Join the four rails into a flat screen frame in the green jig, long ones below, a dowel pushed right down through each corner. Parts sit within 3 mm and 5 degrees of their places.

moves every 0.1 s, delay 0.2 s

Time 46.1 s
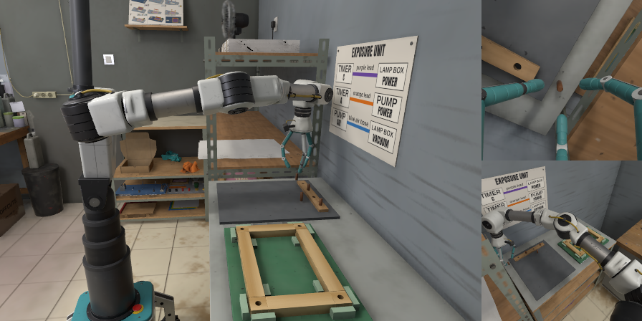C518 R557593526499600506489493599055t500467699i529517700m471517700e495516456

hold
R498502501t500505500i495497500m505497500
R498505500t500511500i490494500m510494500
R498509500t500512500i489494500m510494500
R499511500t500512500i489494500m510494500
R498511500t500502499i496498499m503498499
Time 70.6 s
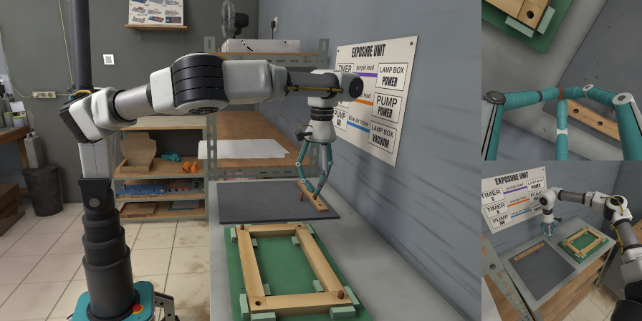C518 R555583448501600500489500599005t500490699i508504699m493505699e479507393

R472510458
R479513471
R488511485
hold
hold
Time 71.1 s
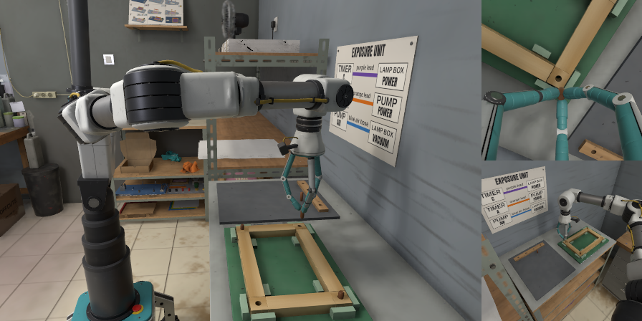C518 R541586424501600501489499599005t500490699i508504699m493505699e466512375

hold
hold
R499500501
R499502501
R499504501
R499504501
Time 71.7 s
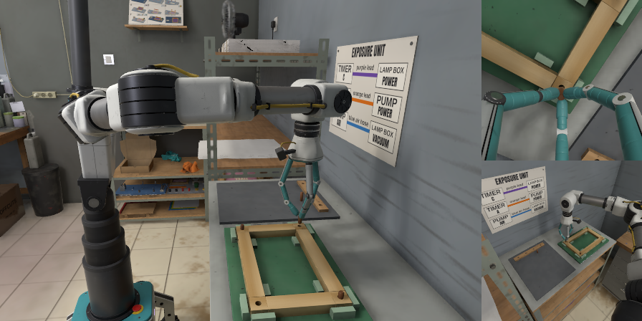C518 R540588422500600500489500599005t500490699i508504699m493505699e464513373

R499505501
R499505501
R499506501
R499505501
R498505501
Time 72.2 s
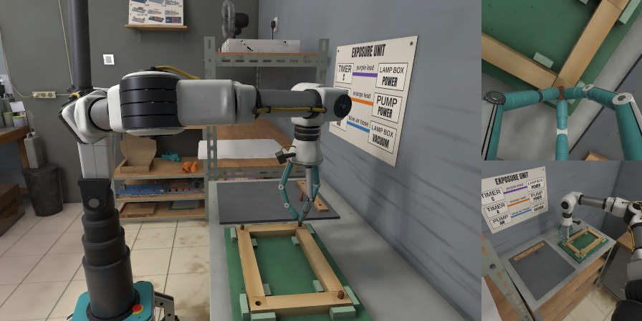C518 R540590422500600500489500599005t500490699i508504699m493505699e465514373

R498505501
R499506501
R499506501
R499505501
hold
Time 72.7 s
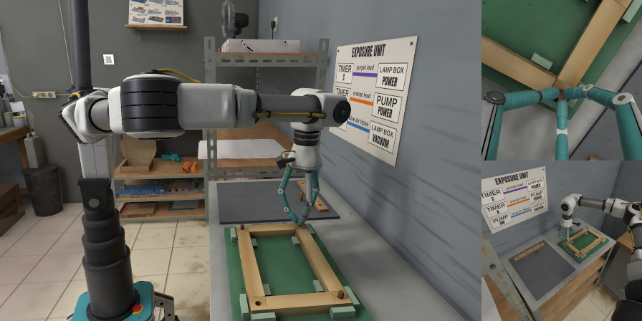C518 R540594422500600500489500599005t500490699i508504699m493505699e465515373

hold
hold
Rt500503499i496497498m504497498
Rt500501500i500500501m500500501
Rt500499500i501501500m499501500
Rt500498500i501501500m499501500
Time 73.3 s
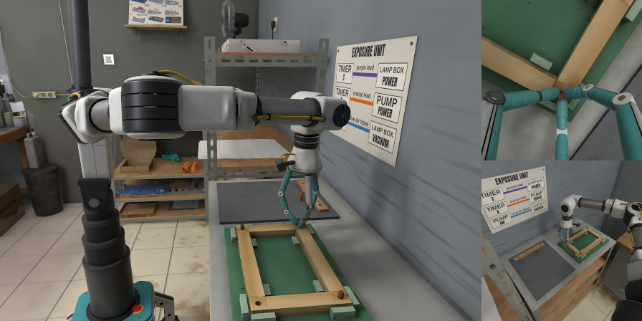C518 R540595422500600500489500599006t500489699i508504699m492505699e465515373

Rt500498500i502501500m498501500
Rt500497500i503501500m497501500
Rt500492500i508505500m491505500
Rt500490500i510506500m490505500
Ri509505500m491505500
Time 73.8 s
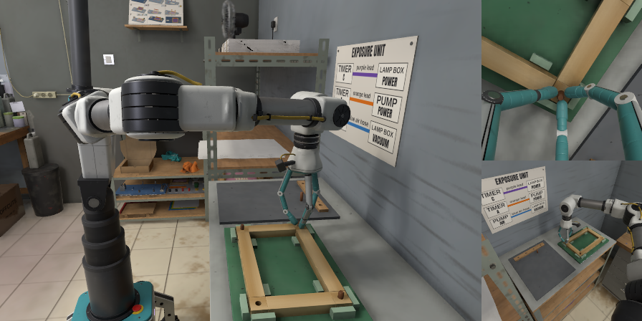C518 R540595422500600500489500599011t500487699i510506699m491506699e465515373

Rt500495501i506503501m494503501
R499493502t500498501m500500501
R500483505m502499501
R503475516t500502500i499499500m503498500
R506471531t500504500i497498500e515484519
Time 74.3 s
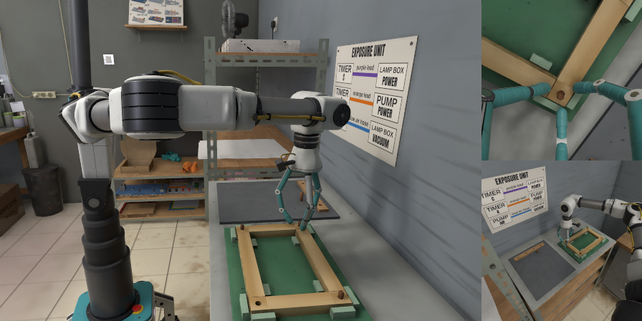C518 R540595422500600500489500599035t500476700i521512700m480512700e465515373

R508475546i496498500
R511482555
R512490559m501500500
R513495560
R512498561
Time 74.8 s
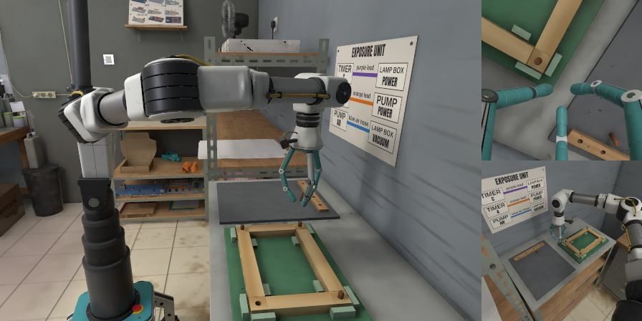C518 R544585438500600500489500599028t500480700i517510700m482510700e472509382

R512499561
R512502560e525497546
R512506558
R509511549
R506516536
